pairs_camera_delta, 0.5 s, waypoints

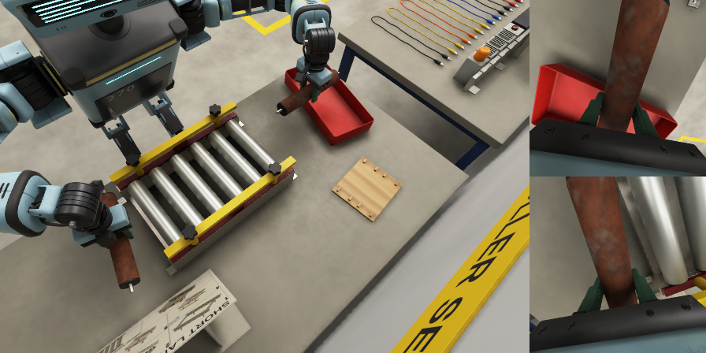R -371 158 800, -3 49 87, 89 -38 24, 47. L 149 -281 1074, -3 49 87, -64 -68 36, 47. Base. Camera 1716, 3 -49 -87

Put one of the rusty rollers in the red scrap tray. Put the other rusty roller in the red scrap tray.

R: position x=+0 y=-1 z=-1 grip=-10 | L: position x=+69 y=-42 z=+12 rotation rx=+1.5 ry=-23.2 rz=-41.7 grip=-10 | base forward=+0 left=+0 turn_left=+0.0
